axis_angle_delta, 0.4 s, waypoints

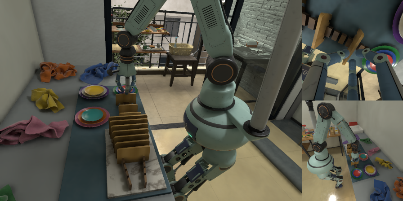R 334 -169 96, 0 0 -100, -1 -100 0, 17, tips 0 -16 147, 14 8 147, -14 8 147. Base. Camera 440 627 548, -24 -81 -53, -97 23 9

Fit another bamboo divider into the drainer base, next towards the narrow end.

position: 0.0 0.0 -0.5; gripper: 1.6; thumb: 0.0 0.0 0.0; index: 0.0 0.0 0.0; middle: 0.0 0.0 0.0
base: 0.0 0.0 0.0
